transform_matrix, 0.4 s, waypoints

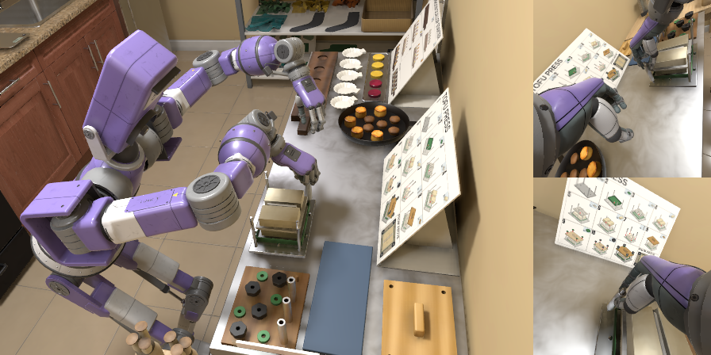R 515 170 99, 9 16 -98, 97 -26 5, 4, tips 16 35 124, 16 63 125, 7 45 63, -10 43 56. L 494 363 151, 1 -1 -100, -70 71 -1, 42, tips 15 -18 125, 23 -76 125, 6 -75 126, -10 -40 66. Base. Camera 705 -759 936, -24 72 -65, 97 23 -10
right matrix: 0.243 0.965 0.094 0.515 0.953 -0.256 0.162 0.170 0.181 0.050 -0.982 0.099; gripper: 0.004; thumb: 0.016 0.035 0.124; index: 0.016 0.063 0.125; middle: 0.007 0.045 0.063; ring: -0.010 0.043 0.056
left matrix: -0.710 -0.704 0.006 0.494 -0.704 0.710 -0.007 0.363 0.000 -0.009 -1.000 0.151; gripper: 0.042; thumb: 0.015 -0.018 0.125; index: 0.023 -0.076 0.125; middle: 0.006 -0.075 0.126; ring: -0.010 -0.040 0.066
base: 0.000 0.000 0.000

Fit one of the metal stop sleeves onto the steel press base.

right matrix: 0.240 0.965 0.108 0.514 0.945 -0.258 0.203 0.169 0.223 0.053 -0.973 0.079; gripper: 0.000; thumb: 0.016 0.047 0.120; index: 0.018 0.052 0.121
left matrix: -0.710 -0.704 0.006 0.494 -0.704 0.710 -0.006 0.363 0.000 -0.008 -1.000 0.151; gripper: 0.043; index: 0.023 -0.075 0.125; ring: -0.010 -0.040 0.065
